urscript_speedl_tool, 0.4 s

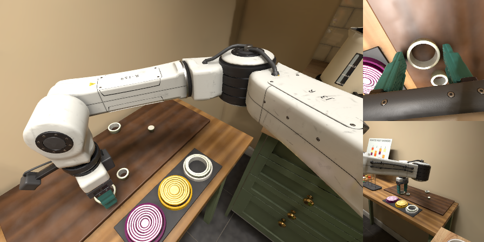R -189 422 198, 0 100 0, -65 0 76, 60. Base. Camera 460, 0 69 72, 100 0 0

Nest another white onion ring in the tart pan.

speedl(in_tool([0.000, 0.002, 0.003, 0.00, 0.00, 0.00]), a=5)
rq_move(126)
set_base([0.000, 0.000, 0.000])
